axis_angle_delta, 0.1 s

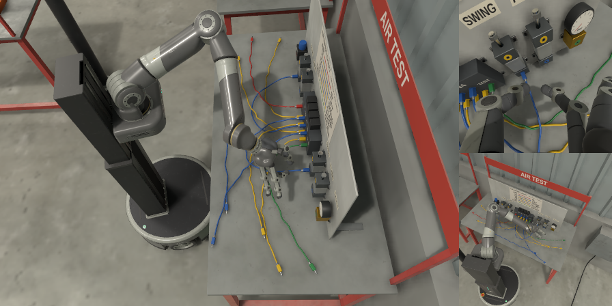R 599 -341 148, 63 -26 -73, -59 -77 -24, 20, tips 0 -23 175, 30 123 158, 0 21 178, -30 125 157. Base. Camera 343 -923 1368, 3 50 -87, 97 -21 -8

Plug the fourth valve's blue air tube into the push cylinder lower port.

position: -1.9 -0.7 0.8; rotation: 0.59 0.00 -0.81 8.7; thumb: 0.0 0.0 0.0; index: 0.0 0.1 -0.1; middle: 0.0 0.0 0.0; ring: 0.0 0.0 0.0
base: 0.0 0.0 0.0
